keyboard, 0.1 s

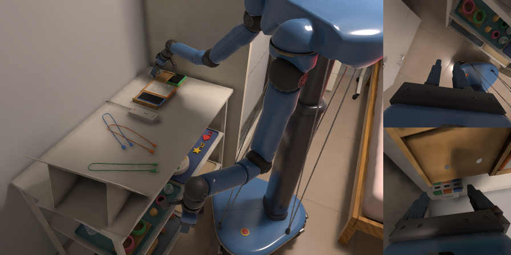R -228 1009 1682, -47 85 25, -47 0 -88, 94. L -33 983 577, -18 98 2, 10 0 99, 30. Base. Camera 1054, -1 67 75, 100 1 0

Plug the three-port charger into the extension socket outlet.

R> a4 f7 w2
